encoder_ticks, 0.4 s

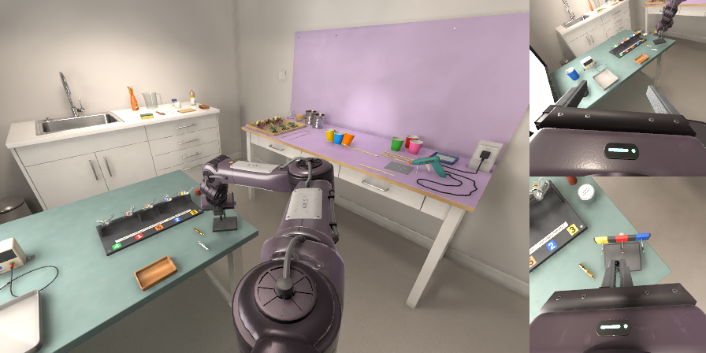R joints 87 98 -97 78 -57 -23 -43, 369 -766 98, 18 -53 -83, -95 -32 0, 7. L joints 55 57 -23 124 -62 14 -113, 470 65 380, 34 -86 -39, -92 -22 -32, 110. Torso joints 653. Camera 71 -91 632, 16 -87 -47, -98 -18 0
3033,3166,943,2935,1397,1784,1559,7,2669,2699,1781,3457,1338,2204,760,110,653

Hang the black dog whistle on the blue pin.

3071,3233,904,2950,1422,1799,1503,0,2668,2698,1780,3455,1339,2204,758,110,653
